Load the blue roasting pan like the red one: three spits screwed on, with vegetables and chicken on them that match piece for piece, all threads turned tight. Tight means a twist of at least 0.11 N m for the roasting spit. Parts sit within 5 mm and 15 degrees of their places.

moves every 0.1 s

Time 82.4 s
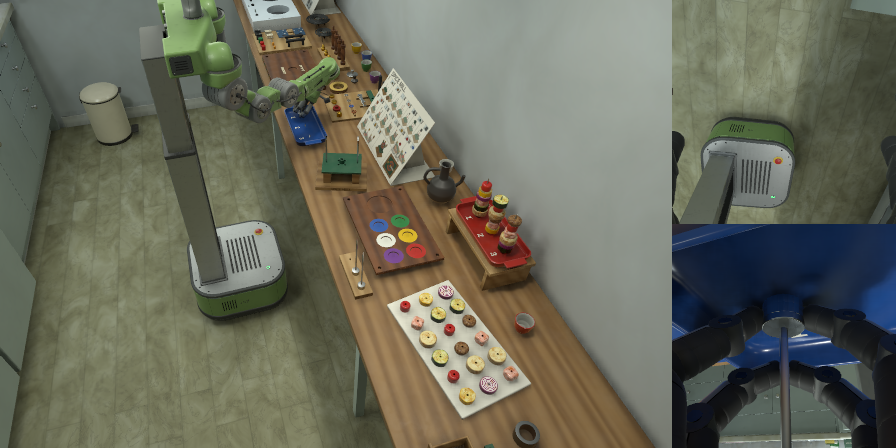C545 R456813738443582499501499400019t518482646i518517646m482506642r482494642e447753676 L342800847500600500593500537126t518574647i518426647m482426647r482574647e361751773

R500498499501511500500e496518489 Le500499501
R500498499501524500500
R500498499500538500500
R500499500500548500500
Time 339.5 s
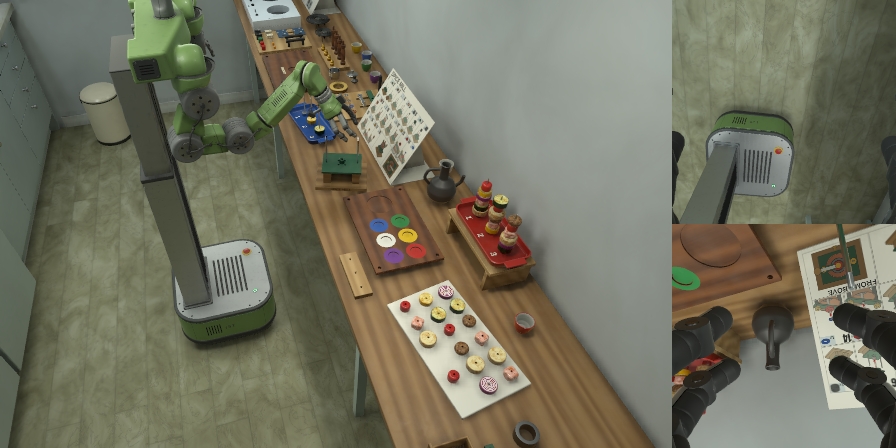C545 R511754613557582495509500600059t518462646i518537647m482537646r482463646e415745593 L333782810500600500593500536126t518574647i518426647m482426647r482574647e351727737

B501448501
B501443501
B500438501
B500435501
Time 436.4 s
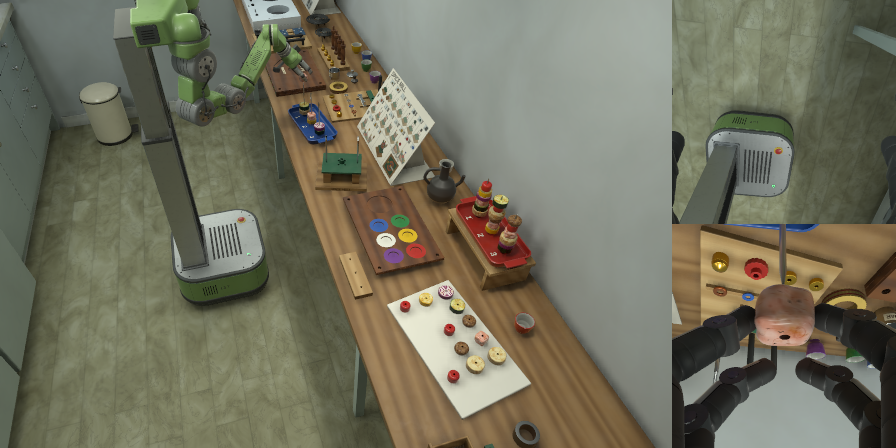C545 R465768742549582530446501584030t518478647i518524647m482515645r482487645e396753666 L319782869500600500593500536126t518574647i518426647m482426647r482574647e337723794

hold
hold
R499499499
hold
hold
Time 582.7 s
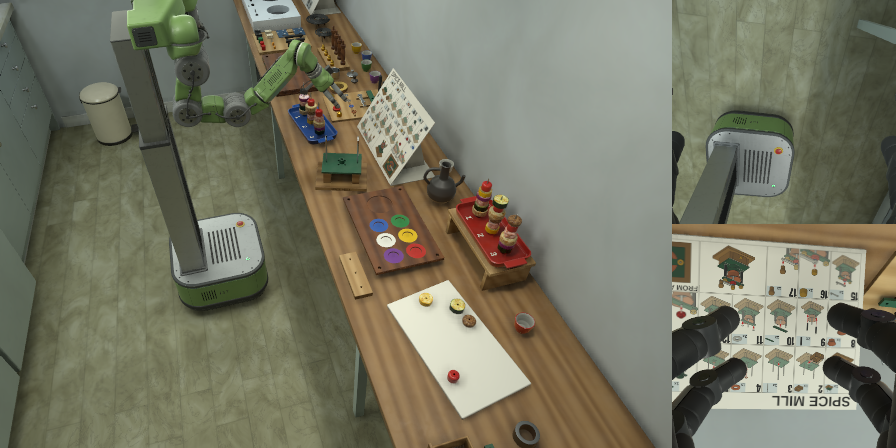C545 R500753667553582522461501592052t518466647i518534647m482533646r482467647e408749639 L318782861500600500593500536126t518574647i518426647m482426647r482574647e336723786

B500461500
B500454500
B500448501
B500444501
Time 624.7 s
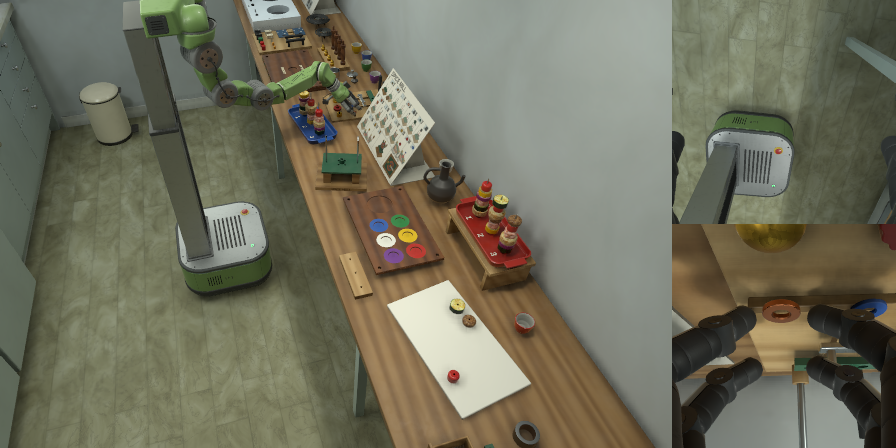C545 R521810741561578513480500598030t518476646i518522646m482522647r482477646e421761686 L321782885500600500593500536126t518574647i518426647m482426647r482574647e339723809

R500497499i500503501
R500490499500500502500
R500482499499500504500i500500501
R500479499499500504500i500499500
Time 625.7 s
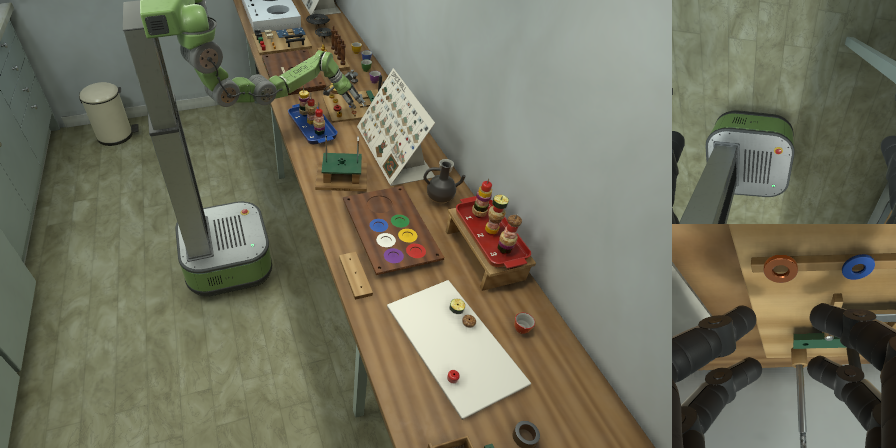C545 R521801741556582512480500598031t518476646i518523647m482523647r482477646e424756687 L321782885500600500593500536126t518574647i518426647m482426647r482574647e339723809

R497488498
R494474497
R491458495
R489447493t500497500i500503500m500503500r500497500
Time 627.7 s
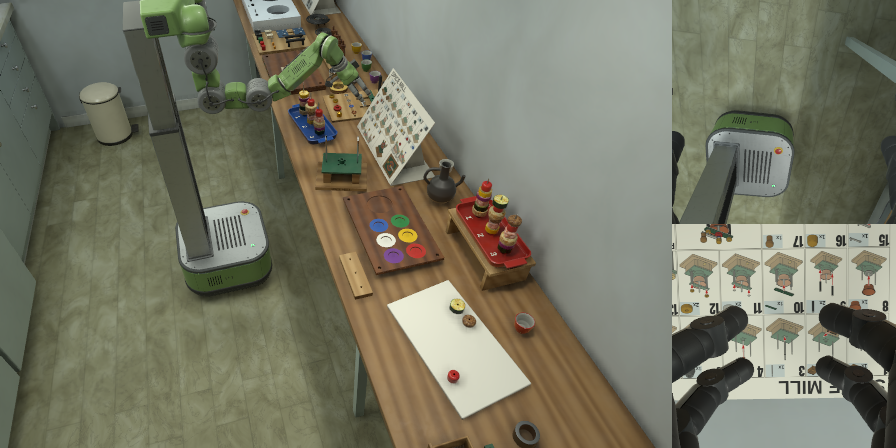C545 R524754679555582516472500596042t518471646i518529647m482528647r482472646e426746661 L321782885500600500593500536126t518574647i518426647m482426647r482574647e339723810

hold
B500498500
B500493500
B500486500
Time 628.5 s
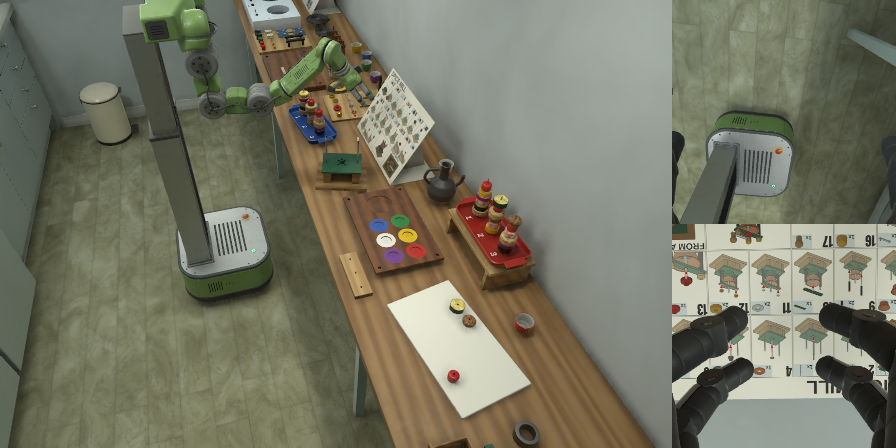C545 R526754670555582516472500596042t518471646i518529647m482528647r482472646e429746649 L323782875500600500593500536126t518574647i518426647m482426647r482574647e342723798

B498460500
B498455500
B498451500
B498446499
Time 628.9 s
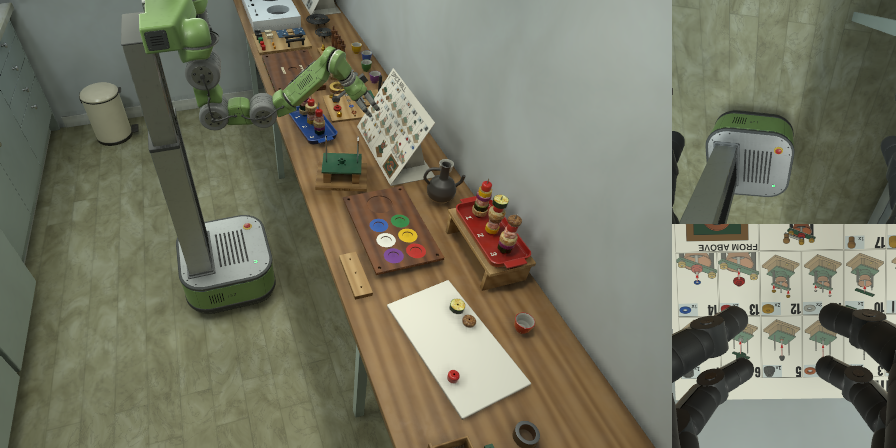C545 R530754653555582516472500596042t518471646i518529647m482528647r482472646e433746631 L327782858500600500593500536126t518574647i518426647m482426647r482574647e347723779

B498443499
B498439500
B498437500
B497434500
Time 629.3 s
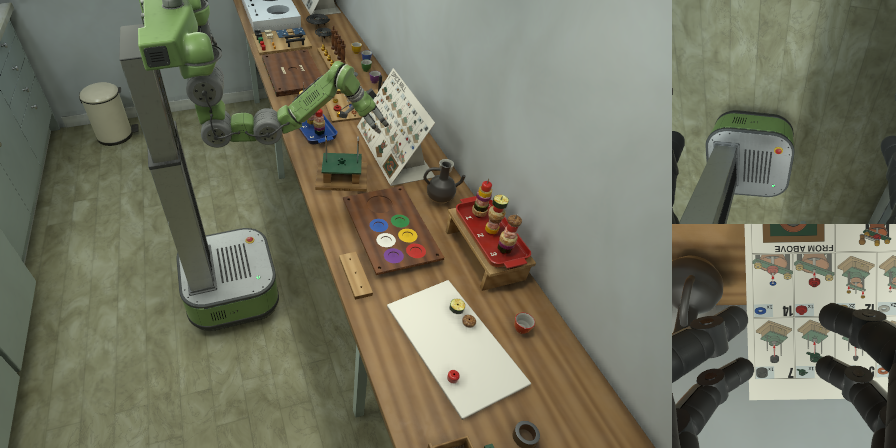C545 R537754624555582516472500596042t518471646i518529647m482528647r482472646e439746605 L334782829500600500593500536126t518574647i518426647m482426647r482574647e353723754

B497431499
B497429500
B497428500
B497427500
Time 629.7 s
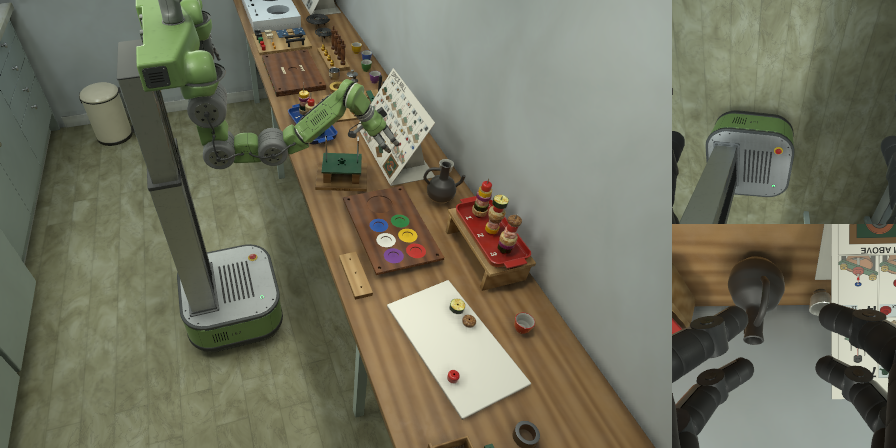C545 R544754594555582516472500596042t518471646i518529647m482528647r482472646e446746576 L341782799500600500593500536126t518574647i518426647m482426647r482574647e360723724

B497426499
B497425499
B497426500
B498427500
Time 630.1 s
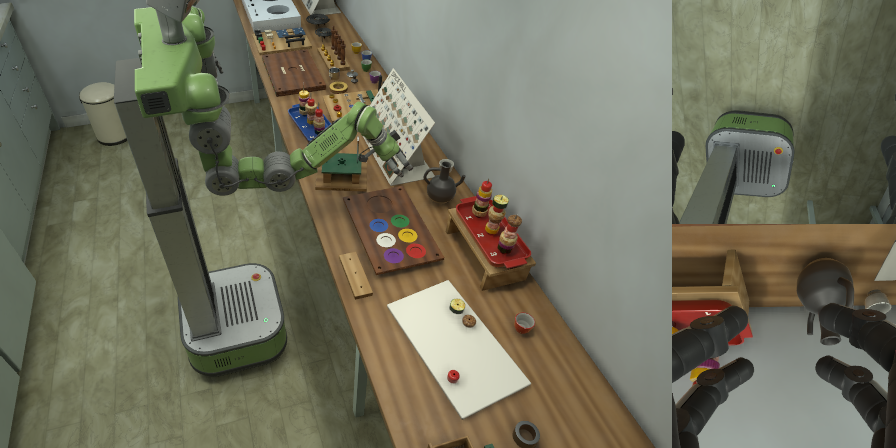C545 R551754566555582516472500596042t518471646i518529647m482528647r482472646e454746544 L349782772500600500593500536126t518574647i518426647m482426647r482574647e368723693

B498428500
B497430499
B497432499
B497434499
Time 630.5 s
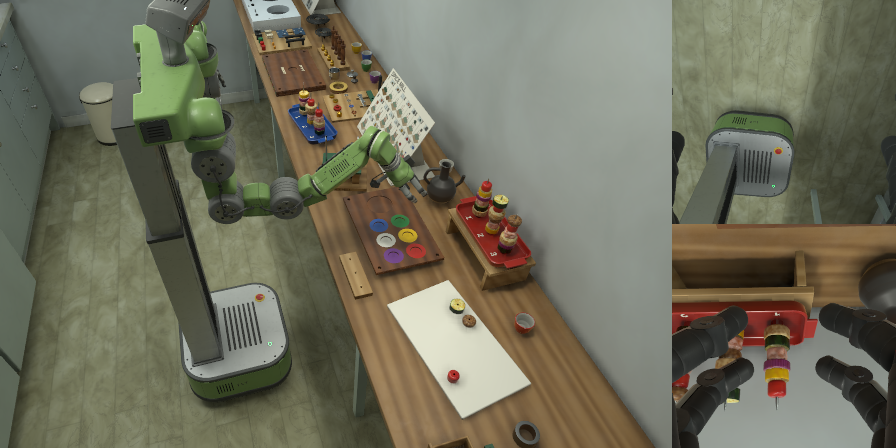C545 R559754532555582516472500596042t518471646i518529647m482528647r482472646e461746514 L357782738500600500593500536126t518574647i518426647m482426647r482574647e375723663

B498436500
B498440500
B498444500
B498447500
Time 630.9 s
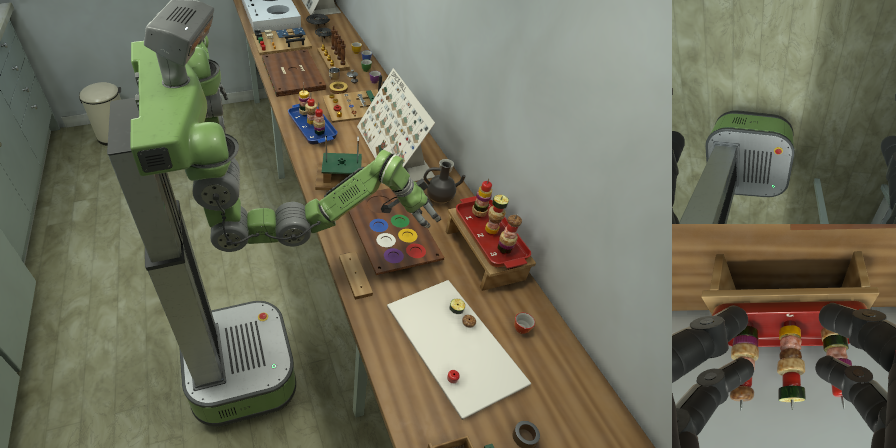C545 R564754508555582516472500596042t518471646i518529647m482528647r482472646e467746488 L363781715500600500593500536126t518574647i518426647m482426647r482574647e381723637

B498451500
B498456500
B498460500
B499465500
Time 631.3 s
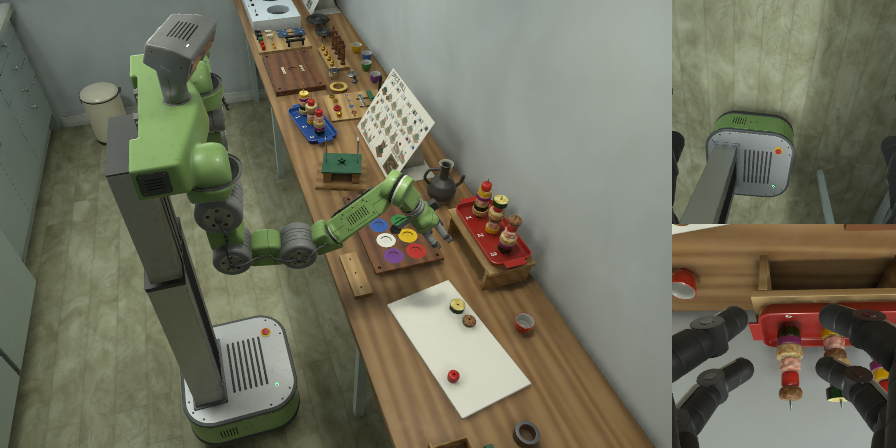C545 R570754486555582516472500596042t518471646i518529647m482528647r482472646e472746469 L368781693500600500593500536126t518574647i518426647m482426647r482574647e386723618

B499471499
B499476499
B499481500
B500487501
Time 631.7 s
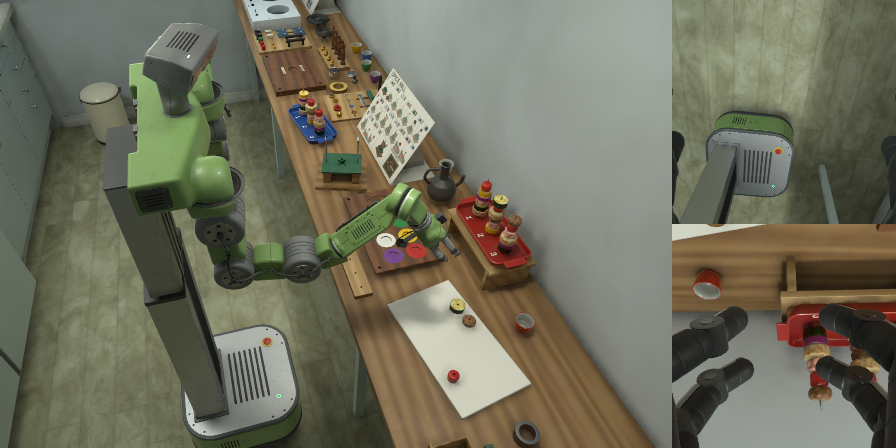C545 R572754475555582516472500596042t518471646i518529647m482528647r482472646e474746458 L371781682500600500593500536126t518574647i518426647m482426647r482574647e389723607

B500493500
hold
hold
hold
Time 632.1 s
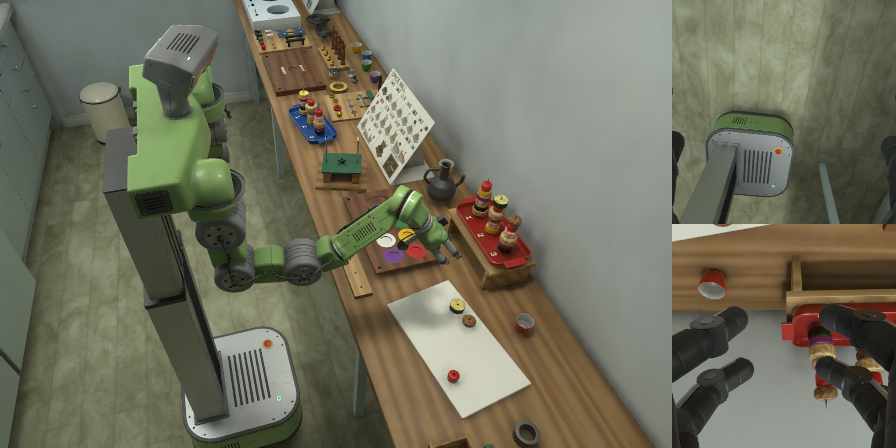C545 R573754474555582516472500596042t518471646i518529647m482528647r482472646e475746456 L371781680500600500593500536126t518574647i518426647m482426647r482574647e389723605

hold
hold
hold
hold
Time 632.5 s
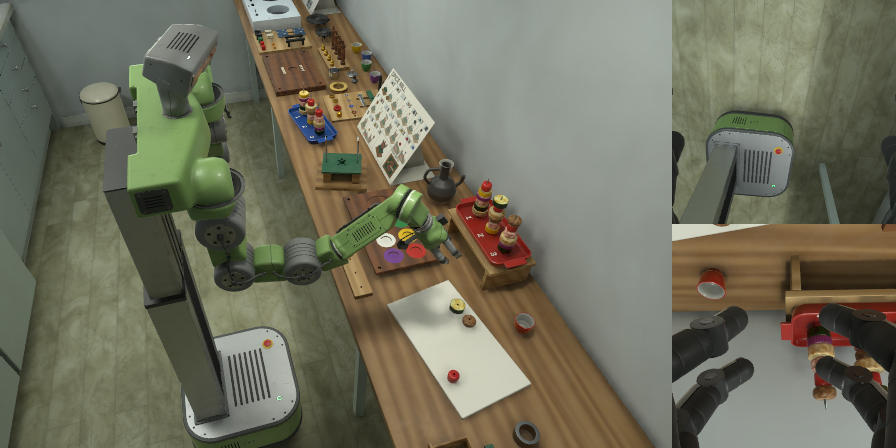C545 R572754474555582516472500596042t518471646i518529647m482528647r482472646e474746456 L371782680500600500593500536126t518574647i518426647m482426647r482574647e389723605

hold
hold
R500506489
R501515477500499500500
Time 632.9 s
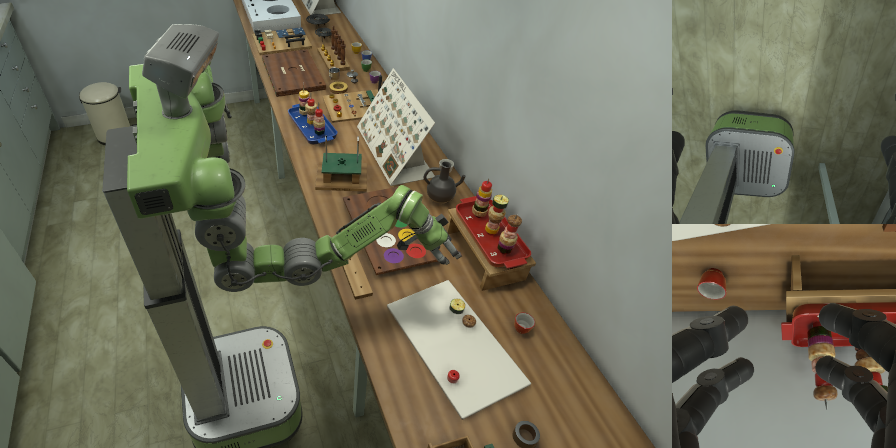C545 R573755473555582516472500596042t518471646i518529647m482528647r482472646e474746456 L371782681500600500593500536126t518574647i518426647m482426647r482574647e389723605

R502525465
R503532455500499500500
R503534451500498500500
R502535450
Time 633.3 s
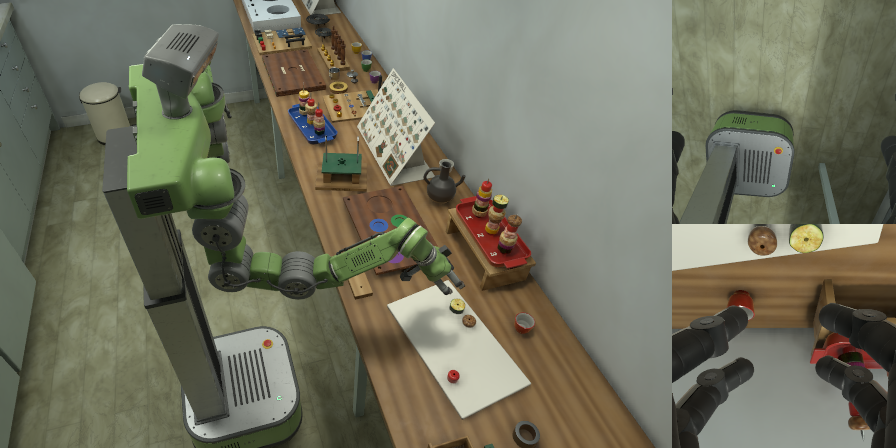C545 R574767455555582517470500595042t518471646i518529647m482528647r482472646e472752448 L371782680500600500593500536126t518574647i518426647m482426647r482574647e389723605

R503536450500499500500
R503536450500499500500
R503535450500499499500
R503535450500499499500
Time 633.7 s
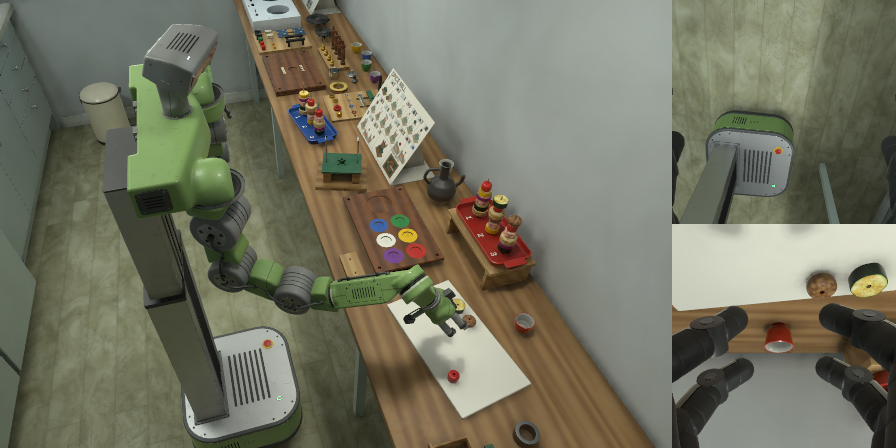C545 R575783434554582519468500595042t518471646i518529647m482528647r482472646e471757440 L371782681500600500593500536126t518574647i518426647m482426647r482574647e389723606

R503535451500499500500
R502532454499499500500
R502525464499499500500
R501516476
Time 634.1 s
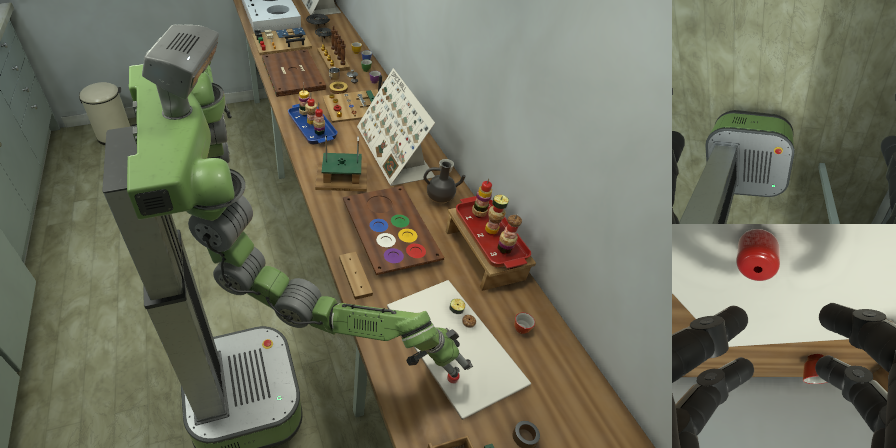C545 R576797415553582520466500594042t518471646i518529647m482528647r482472646e473759433 L371782680500600500593500536126t518574647i518426647m482426647r482574647e389723606

R500507488
hold
R499499500500500499500
hold
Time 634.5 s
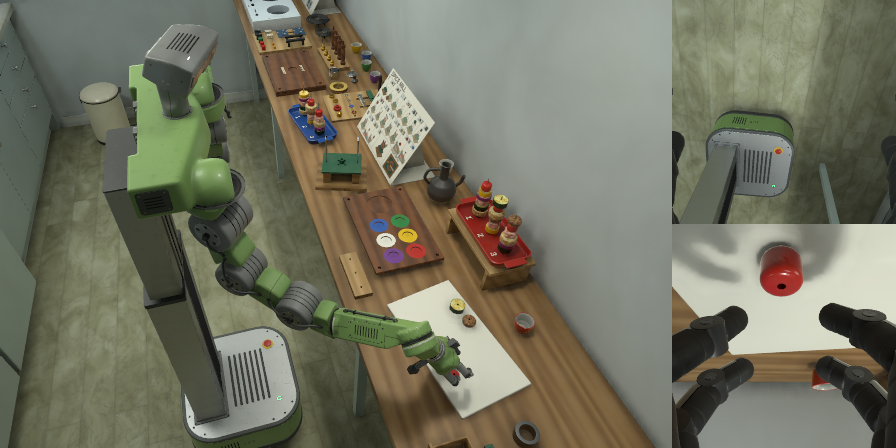C545 R576799412554582520466500594042t518471646i518529647m482528647r482472646e473759431 L371782680500600500593500536126t518574647i518426647m482426647r482574647e389723606

hold
R505511500
R510523502t500503500i500496500m500497500r500503500
R508528502t500508500i500491500m500492500r500508500
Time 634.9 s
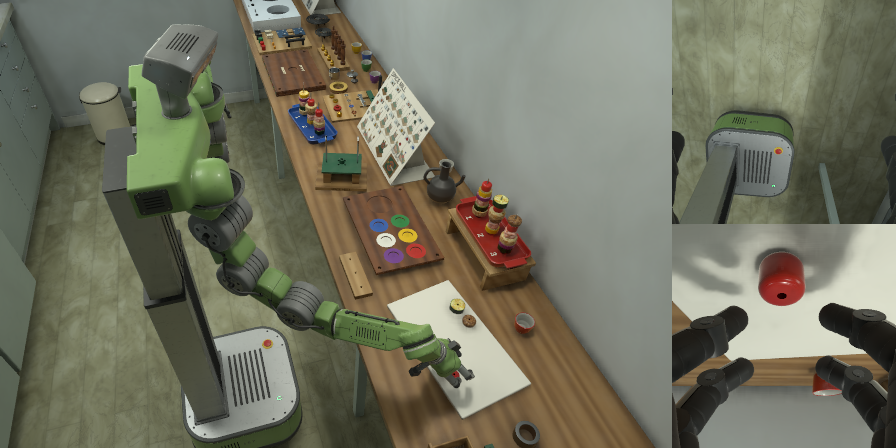C545 R578804413554582520466500594040t518472646i518528647m482528647r482472646e474759431 L371782680500600500593500536126t518574647i518426647m482426647r482574647e389723606

R503525500t500512500i500488500m500488500r500512500
R499516499t500503499i500495498m500495499r500504499
Rt500503498i500493497m500495498r500505498
hold
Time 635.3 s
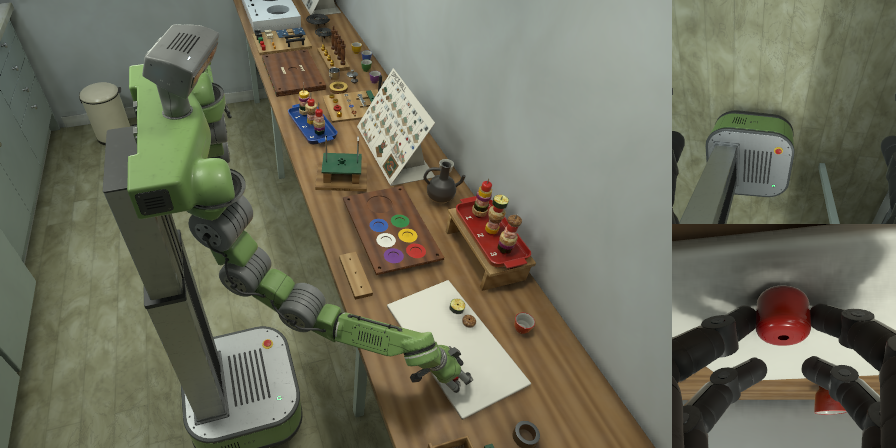C545 R579811413554582520466500594029t518478647i518522647m482519646r482481646e475761431 L371782680500600500593500536126t518574647i518426647m482426647r482574647e389723606

Rt500507499i500491498m500495499r500505499
hold
hold
R499486500
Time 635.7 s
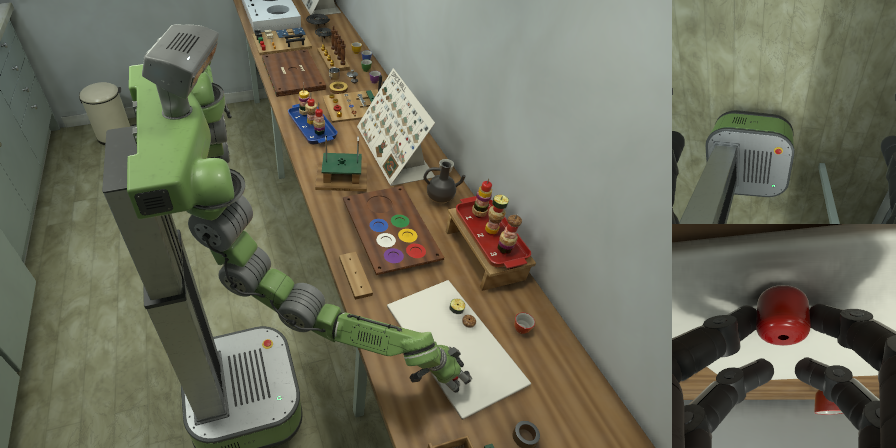C545 R579811413554582520466500594027t518479647i518521646m482514645r482485645e475761431 L371782680500600500593500536126t518574647i518426647m482426647r482574647e389723606

R498473503
R491463518
R483461535
R478462547500499501500
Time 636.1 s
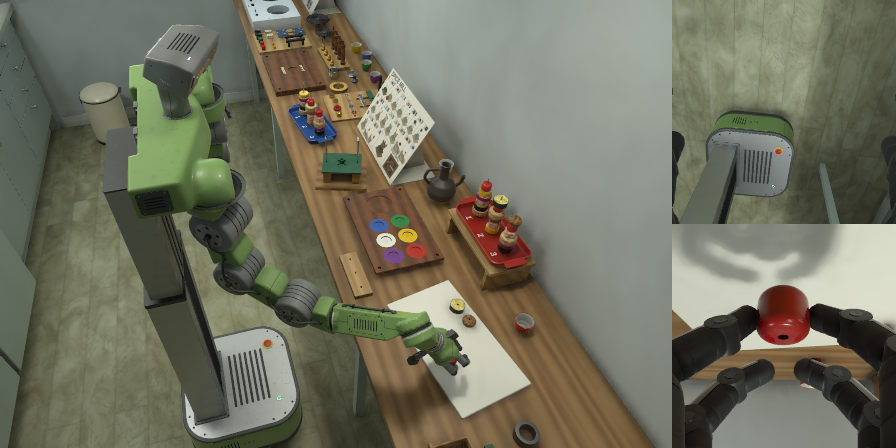C545 R576797421554582519466500594027t518479647i518521646m482514645r482486644e471760436 L371781680500600500593500536126t518574647i518426647m482426647r482574647e389723606

R476465552
R476466554
R476467554501498500500
R475467554
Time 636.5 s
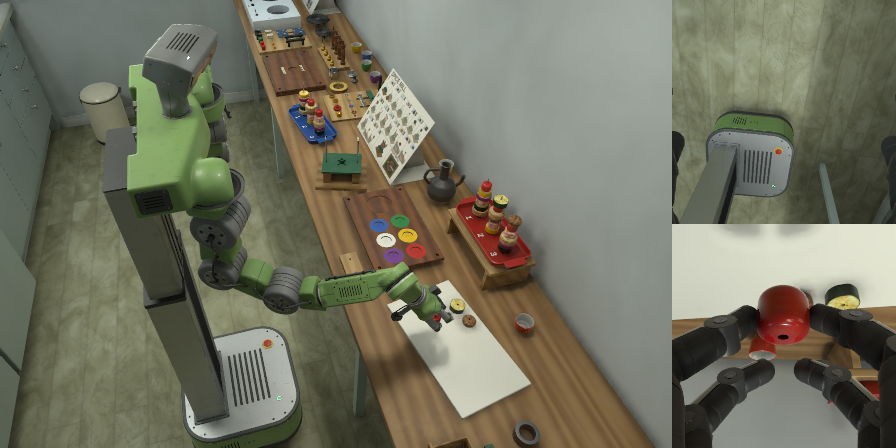C545 R567784441554582519466501594027t518479647i518521646m482514645r482486644e462760445 L371782681500600500593500536126t518574647i518426647m482426647r482574647e389723606

R475467554
R475467553
R475467554501498501500
R475467554
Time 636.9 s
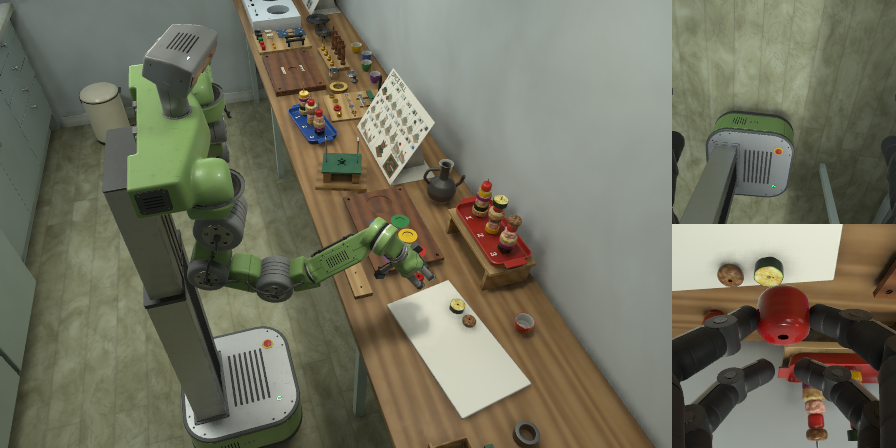C545 R556768468554582520464501593027t518479647i518521646m482514645r482486644e456757452 L371782681500600500593500536126t518574647i518426647m482426647r482574647e389723605

R476467554
R476468552
R478470548500499500500e502488517
R482477538e504492515
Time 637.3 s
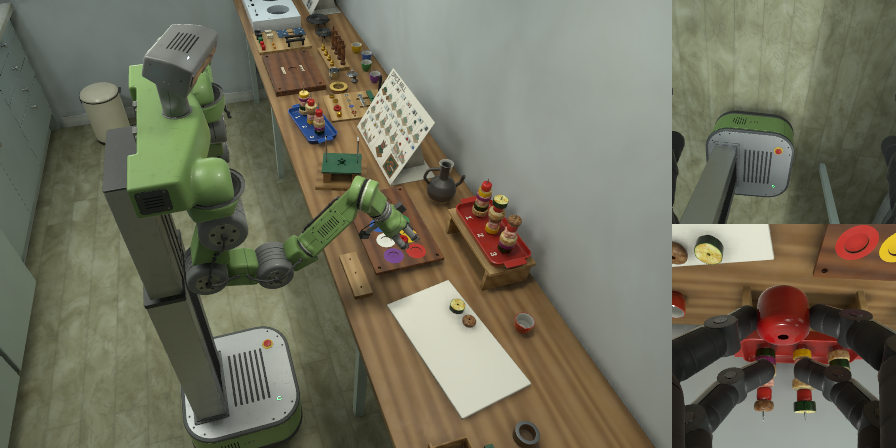C545 R546754491554582520463501593027t518479647i518521646m482514645r482486644e455751459 L371782681500600500593500536126t518574647i518426647m482426647r482574647e389723605

R488484525e505495512
R494491512501499501500e504497506
Re502499502
hold
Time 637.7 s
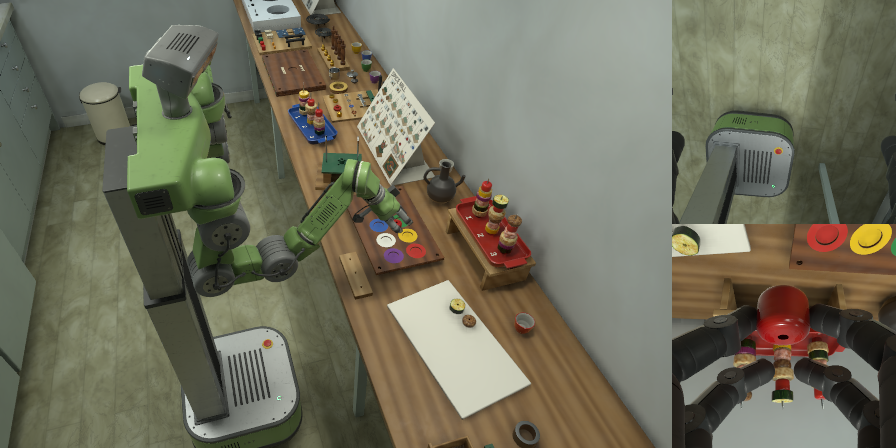C545 R543750498553582521463501593027t518479647i518521646m482514645r482486644e457750462 L371782681500600500593500536126t518574647i518426647m482426647r482574647e389723605

R499500498
hold
hold
B500501500
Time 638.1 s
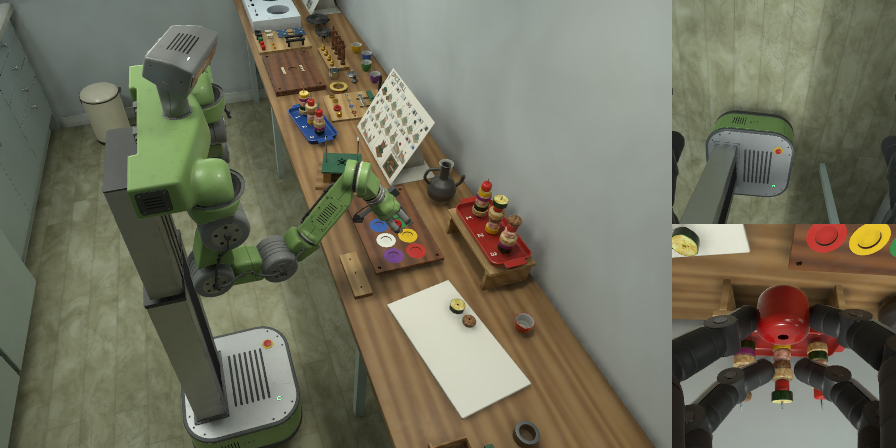C545 R543750498553582521462500593027t518479647i518521646m482514645r482486644e457750462 L371782681500600500593500536126t518574647i518426647m482426647r482574647e389723605

B500504500
B500508500
B500512500
B500517500
